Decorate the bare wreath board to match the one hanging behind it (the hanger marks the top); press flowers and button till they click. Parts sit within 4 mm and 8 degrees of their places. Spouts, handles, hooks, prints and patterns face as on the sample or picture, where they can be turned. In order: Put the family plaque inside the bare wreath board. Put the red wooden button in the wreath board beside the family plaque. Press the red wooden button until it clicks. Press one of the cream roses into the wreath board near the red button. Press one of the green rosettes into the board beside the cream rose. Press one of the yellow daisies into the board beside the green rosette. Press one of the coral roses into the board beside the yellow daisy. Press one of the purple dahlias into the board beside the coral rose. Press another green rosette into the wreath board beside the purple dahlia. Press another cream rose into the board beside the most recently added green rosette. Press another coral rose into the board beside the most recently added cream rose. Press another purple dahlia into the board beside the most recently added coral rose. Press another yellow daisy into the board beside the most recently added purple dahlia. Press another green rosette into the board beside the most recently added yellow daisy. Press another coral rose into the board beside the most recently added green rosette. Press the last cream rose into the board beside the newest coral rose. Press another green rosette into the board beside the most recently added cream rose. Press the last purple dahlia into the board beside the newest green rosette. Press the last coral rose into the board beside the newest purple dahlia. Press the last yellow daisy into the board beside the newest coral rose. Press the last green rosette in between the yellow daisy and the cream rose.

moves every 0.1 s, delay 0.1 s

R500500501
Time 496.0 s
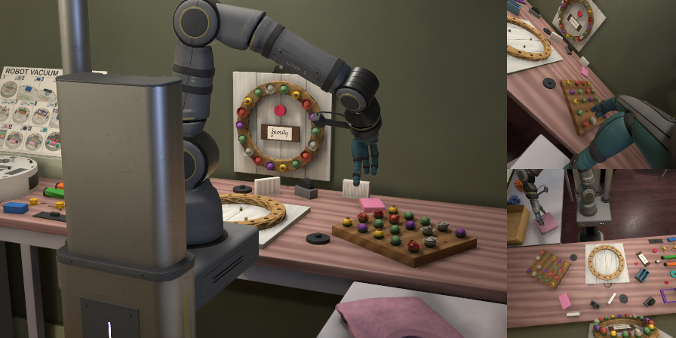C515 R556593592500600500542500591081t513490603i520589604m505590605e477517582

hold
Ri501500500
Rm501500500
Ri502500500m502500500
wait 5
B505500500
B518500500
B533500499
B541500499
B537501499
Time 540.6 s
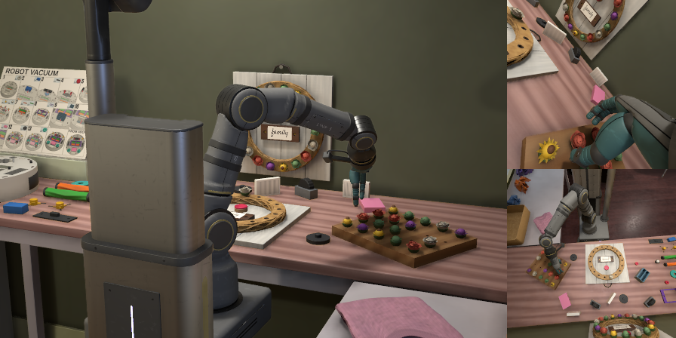C515 R570629668500600500526500597050t512508605i520570606m505570605e499563611

R525520482500502500500
R513518490
R505512496
hold
hold
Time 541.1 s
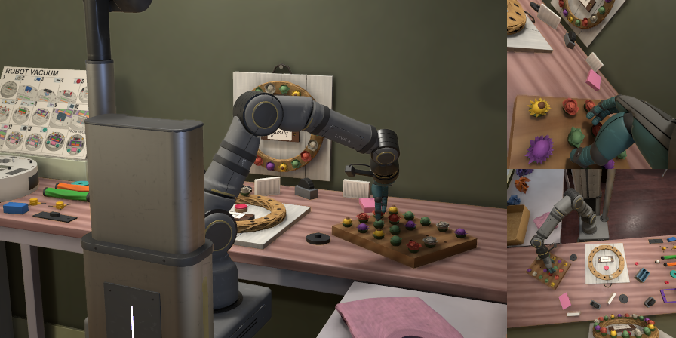C515 R578636662499600500527500596050t512508605i520570606m505570605e504565612

hold
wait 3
R499500501
hold
hold
hold
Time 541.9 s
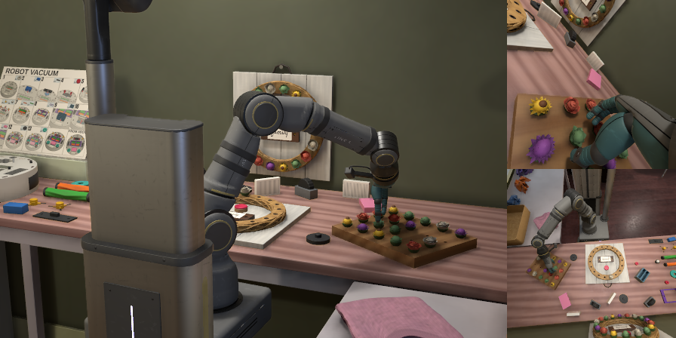C515 R578636662500600500527500596050t512508605i520570606m505570605e504565612

hold
R500507500t500505500i500496500m500495500
R500514500
R500516500i500496500m500495500
R500513500t500504500i500495500m500495500
Rt500504500i500495500m500495500
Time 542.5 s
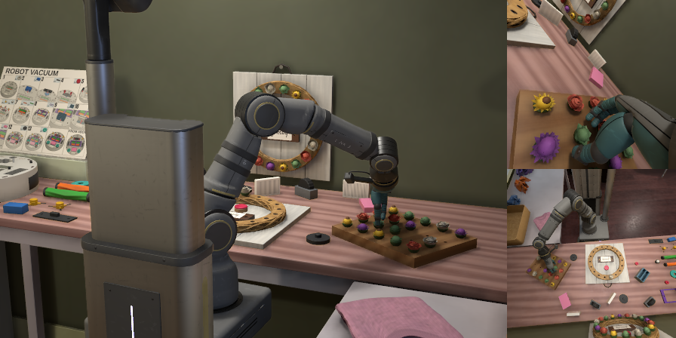C515 R578640662500600500527500596039t513513605i520565606m505564605e505566613

Rt500504500i500494500m500495500
Rt500504500i500494500m500495500
Rt500505500i500494500m500496500
Rt500505500i500494500m500495500
R501498501t500502500i500498500m501500500
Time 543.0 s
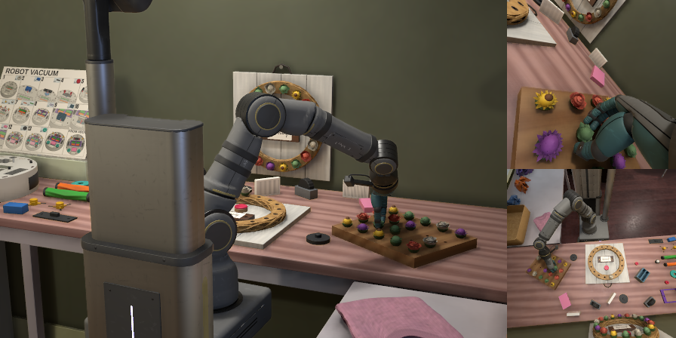C515 R578641662500600500527500596028t513517605i520558606m505558605e505566613

R501491501t501508499i499496499m500497499
R500481501t501514497i499494498m500495498
R496466502500499499500t502518495i499492497m500493497
R490455506
R475459516500498500500t501517495i499490497m500491497
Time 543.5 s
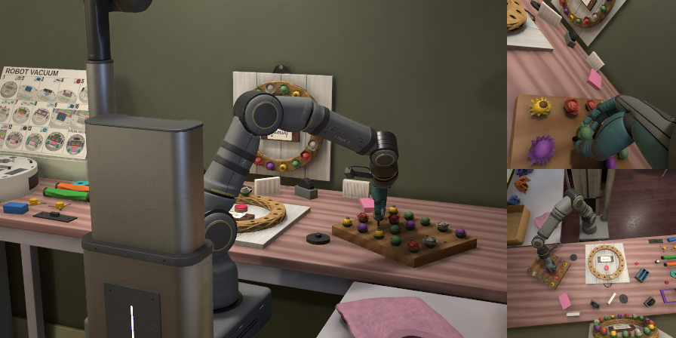C515 R577633663500600500527500596024t513521604i520557605m506557605e502564612

R460472527t501516496
R448487535t501515496
R443494539500498500500
R441498540
R441499539500498500500
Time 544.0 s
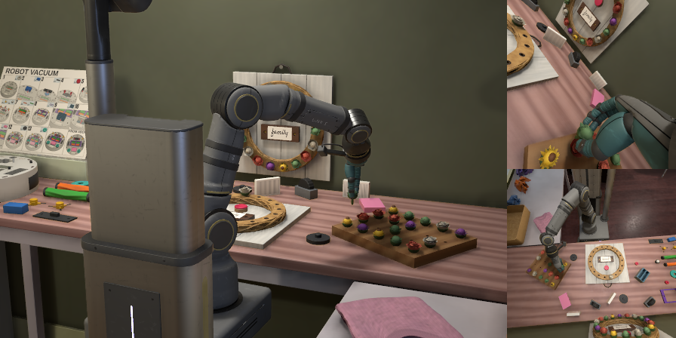C515 R558625676500600500525500597021t512521604i520555605m506555604e490560609

R440500540500498500500
R440500539
R440500540500498501500
R441500540500498501500
R441500540
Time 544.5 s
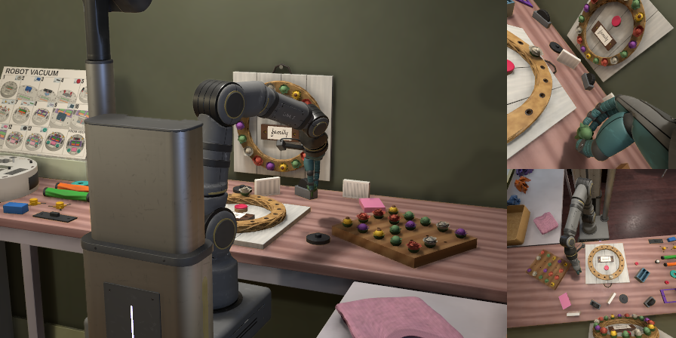C515 R534625692500600500522500597021t512521604i520555605m506555604e483558607

R441499540500498500500t503515496
R440499540
R440499540501498500500
R440500540501498500500
R440500539
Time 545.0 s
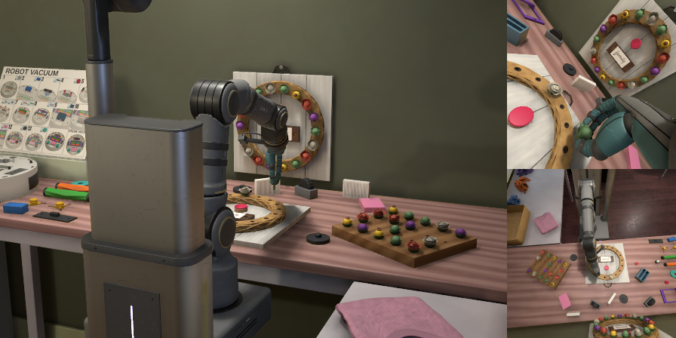C515 R510625708500600500520500598021t513521604i520555605m506555604e481559610

R441500540500498501500
R442501539
R449509534500498501500
R459516527
R474519517501499500500
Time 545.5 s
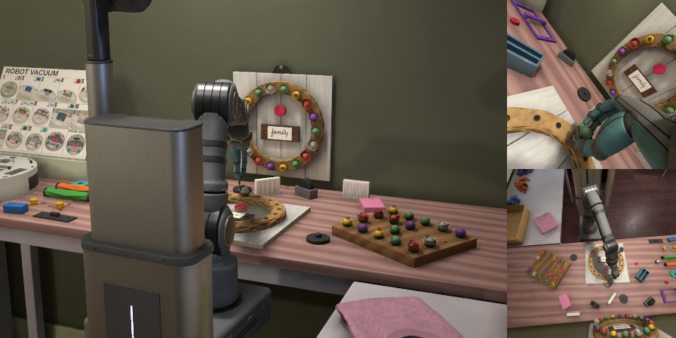C515 R488628722500600499518501598021t513521604i520555605m506555604e481561620

R487517509
R495511503
hold
hold
hold
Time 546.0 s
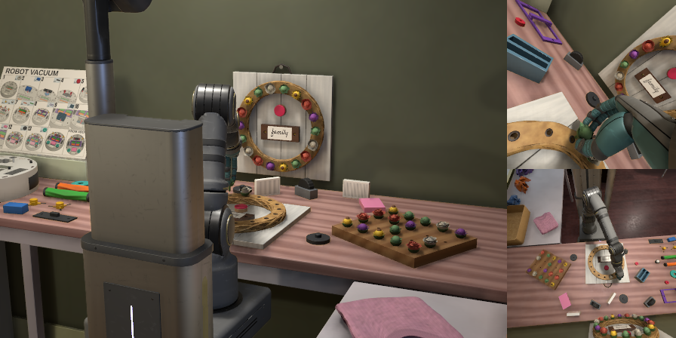C515 R485632725500600500517500599021t513521604i520555605m506555604e480562623

hold
hold
hold
R502500500
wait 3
R501504499t502518495i499491498m499493498
R501508499t502521493i498490497m499491497
R501514500t502522493i498489497
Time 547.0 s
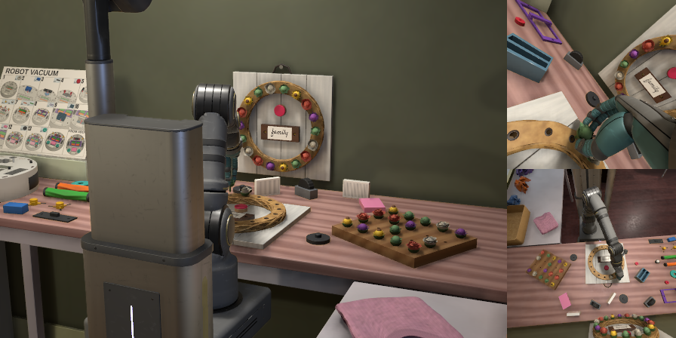C515 R485633725500600500517500599021t513521604i521555605m505555605e481562623

R500518500t502522492i498488496m499490496
R500518500t502522493
R500516500
R501510500
hold
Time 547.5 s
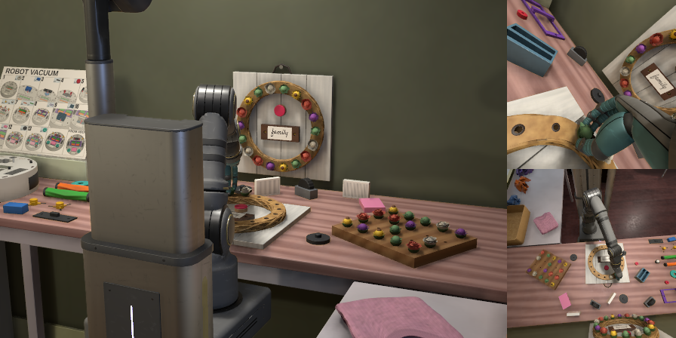C515 R485638725500600501517499599020t513522604i520555605m505554604e481563625

hold
hold
R502502499t501512497i499493498m500495498
R502498499t500501500i500499500m500499500
R502490499t500500499i499500500m500500499
R504482497t500500499i499500500m500500499
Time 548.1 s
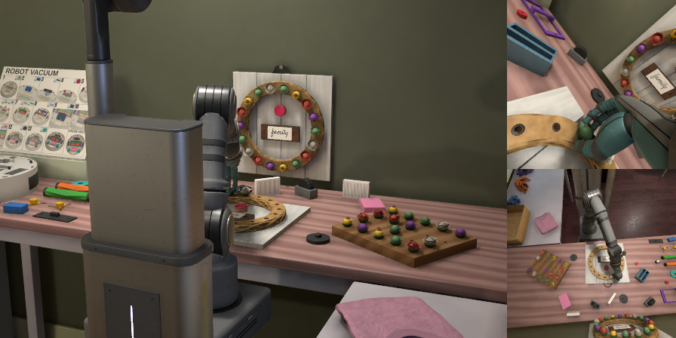C515 R485638725500600500517500599027t513518605i521558606m504557605e481563625

R515474489500501500500t499500500i500500499m500501500
R527471479t500499500i500501499m500501500
R540479468500502500500t500494500i500507499m500508500
R549488461t500490500i500512500m501512500
R554495457499502500500
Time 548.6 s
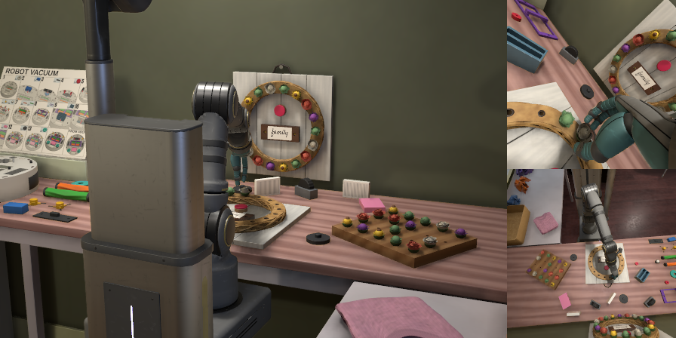C515 R495630716500600501519499598039t513513604i520564605m505564605e481560616

R556498456499502500500
R556500456499502500500t500498500
R556500456500502500500
R557500456500502500500
R557499456500502500500
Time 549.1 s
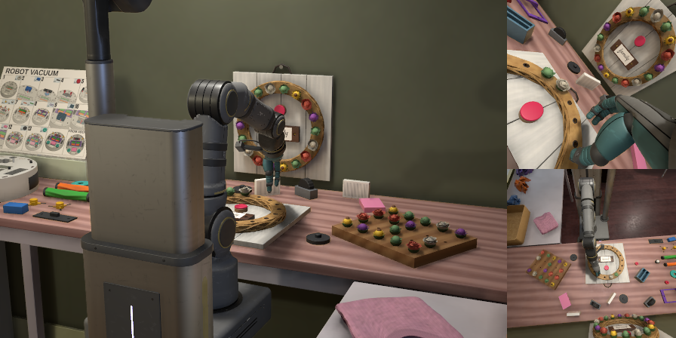C515 R518629698500600500522500598049t513508604i521570605m505570605e480558606

R557500456500502500500
R556500455
R556500455499502499500
R556500455499502499500
R556500456
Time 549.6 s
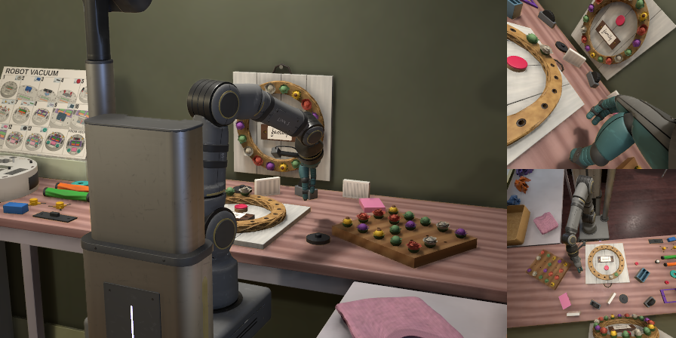C515 R540629680500600500524500597049t513508604i521570605m505570605e482558604

R555502457500502500500
R548509463500502500500
R539517470500502500500
R525520481
R514518490
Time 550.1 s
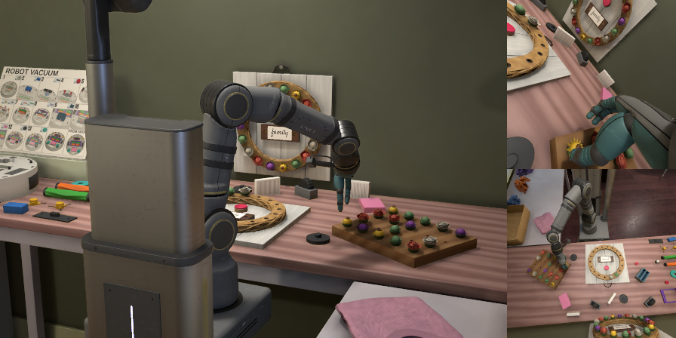C515 R558633666500600500526500596049t513508604i521570605m505570605e489559607

R505511496500501500500
hold
R500502500
hold
hold
hold
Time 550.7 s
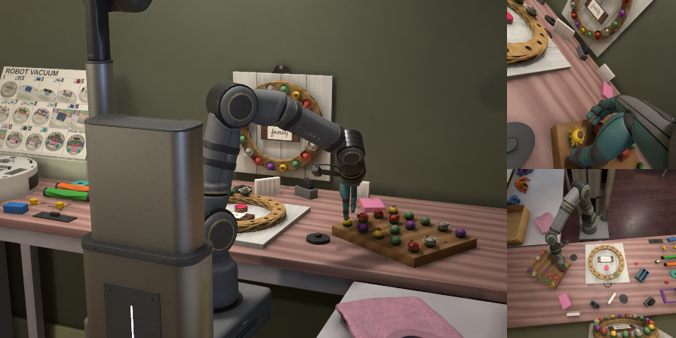C515 R559636665500600500527500596049t513508604i521570605m505570605e490560607

hold
R500500501
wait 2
R500508500t500506500i499495500m500495500
R500515500
R500517500t500506500i500495500
R500513500t500504500i500495500m500496500
Rt500504500i500495500m500496500
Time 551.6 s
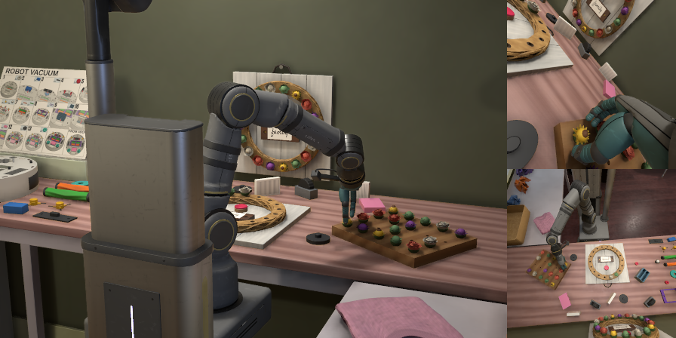C515 R559640665500600500527500596039t513514604i520565605m505565605e491560608

R500504500t500504500i500496500m500496500
Rt500504500i500496500m500496500
R501498501t500504500i500496500m500496500
R501490501t500501500i500496500m500496500
R500480501i500501500m500501500
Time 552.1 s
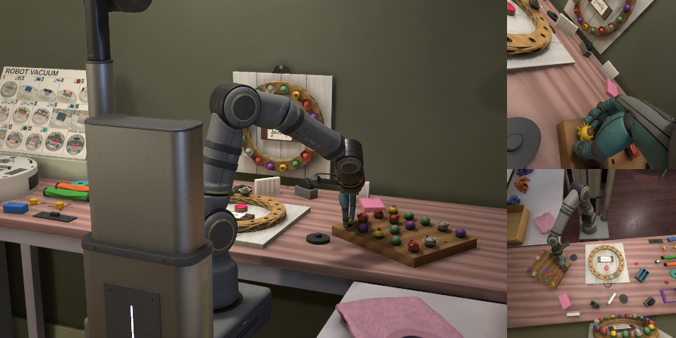C515 R559641665500600500527500596029t513518605i520559605m505559605e492560608

R496465503500499500500t500507498i500498499m500498499
R490455506500498500500t501514497i499496499m500496499
R475460516500497500500t501516496i499493498m500493498
R460472527500497500500
R448486535499497500500i499491498m500492497
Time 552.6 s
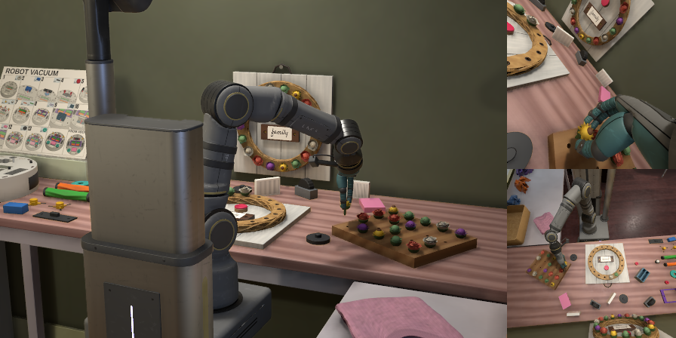C515 R555628668500600500525500597025t513521604i520558605m505559605e485558604

R443494539
R440498540500497500500t501513497
R440500540i499493499
R439500540501497500500
R440500540500497501500t501514496m499493498
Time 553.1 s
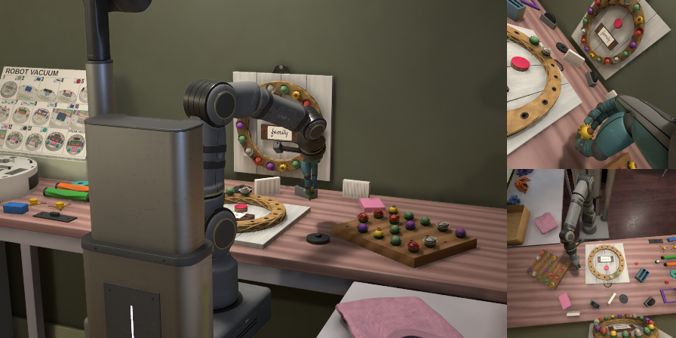C515 R532625684500600500522500598022t513522604i520556605m506557604e478558601

R440500541500497501500
R440500541500497501500i499492498
R439500540500497500500
R439500540501497500500
R440500540501497500500
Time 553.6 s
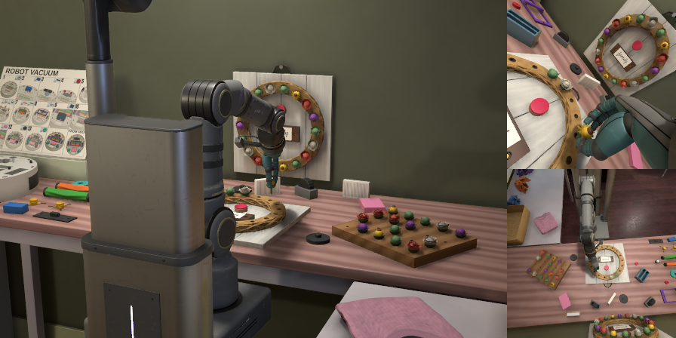C515 R508626700500600499518501598021t513522604i519556605m505556604e478558604

R440500540
R440500540500497501500
R441501539
R448508535500497501500
R458516528
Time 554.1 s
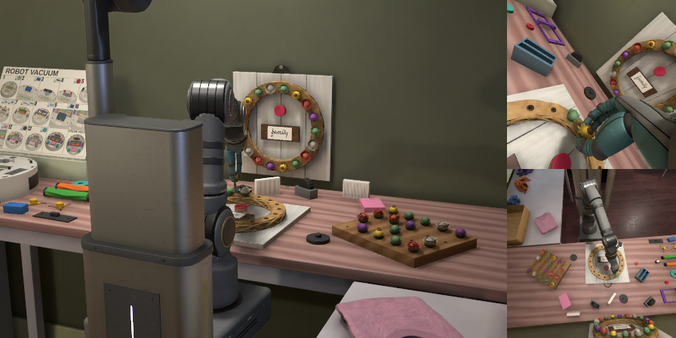C515 R483626716500600499514501599021t513522604i519556605m505556604e480560615

R474519518501498500500
R487517509t500514497
R496511503
hold
hold
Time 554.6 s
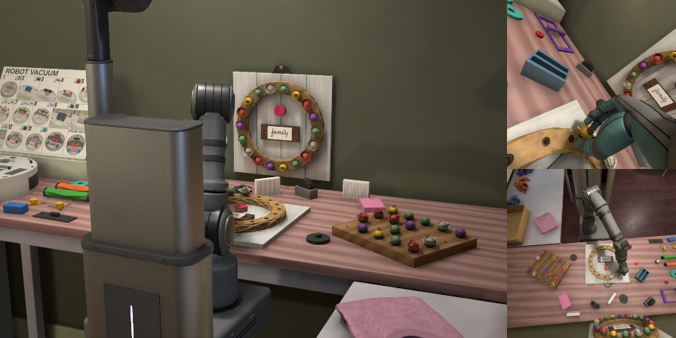C515 R474632722500600500512500599023t513521604i519556605m505556604e480562621

hold
hold
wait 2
R502499500
hold
hold
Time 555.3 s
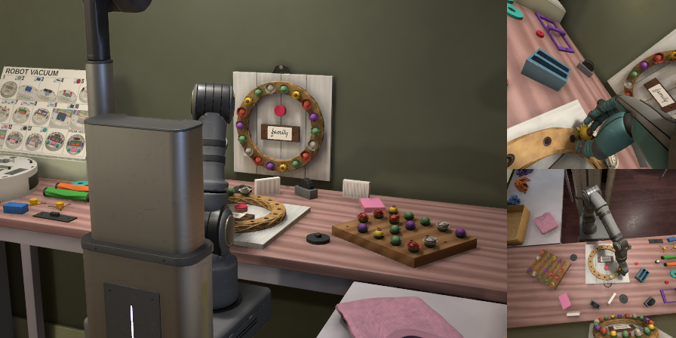C515 R475632722500600500512500599025t512519605i520557605m504557605e480562621

hold
R500502500t501521494m501492498
R499504500t502524492i499489497m500490497
R498507500
R499508500t502524492m500489496
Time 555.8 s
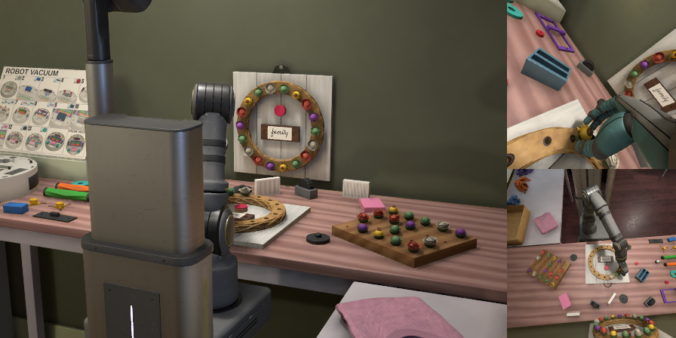C515 R474633722500600500512500599025t512520605i520557605m505558605e480562621

R500512500
R501516500
R501517500
R500515500
R500510500
